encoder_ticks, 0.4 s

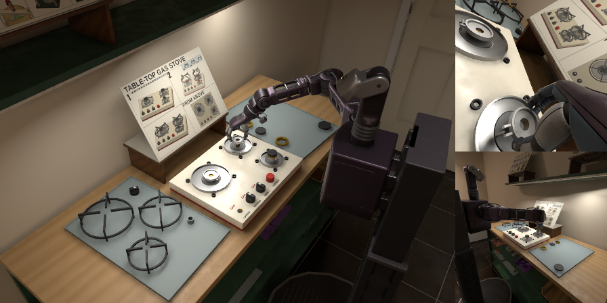R joints 90 62 -104 98 84 -39 7, 538 -235 895, 0 0 -100, 85 52 0, 41, tips 13 11 105, 20 65 105, 5 64 105, -9 35 47, -18 35 43. Torso joints 634. Base. Camera -11 914 1873, 35 -69 -64, -89 -46 0
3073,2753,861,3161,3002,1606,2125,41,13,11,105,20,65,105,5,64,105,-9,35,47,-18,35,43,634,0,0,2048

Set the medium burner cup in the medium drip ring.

3057,2750,858,3154,2993,1622,2126,26,14,27,102,19,56,104,5,57,104,-9,36,47,-18,35,43,634,0,0,2048
